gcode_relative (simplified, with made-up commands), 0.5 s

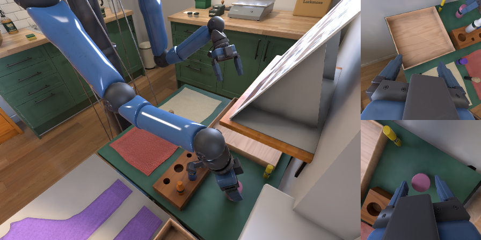R 706 -150 61, 29 24 -93, 64 -77 0, 72. L 480 245 184, 56 -32 -76, -50 -87 0, 94. Base. Camera 781 -453 608, -49 55 -68, 79 61 -7

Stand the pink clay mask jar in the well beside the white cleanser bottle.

T1 G91 G1 X1.8 Y1.7 Z-14.2 A0.0 B0.0 C0.0 S41.8
